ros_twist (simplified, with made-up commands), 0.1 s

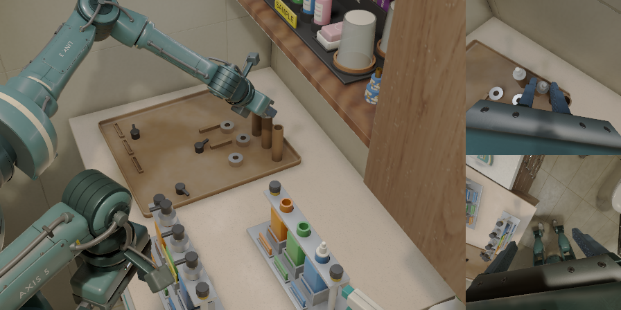R 416 -9 353, 0 0 -100, 0 -100 0, 110. L 342 740 126, 25 62 -74, 93 -38 0, 28. Base. Camera 750 -380 1063, -30 67 -67, 92 39 -2

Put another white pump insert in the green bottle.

right_twist: {linear: {x: 0.000, y: 0.000, z: 0.000}, angular: {x: 0.00, y: 0.00, z: 0.00}}
right_gripper: {position: 0.110}
left_twist: {linear: {x: 0.000, y: 0.000, z: 0.000}, angular: {x: 0.00, y: 0.00, z: 0.00}}
left_gripper: {position: 0.010}
cmd_vel: {linear: {x: 0.000, y: 0.000}, angular: {z: 0.00}}
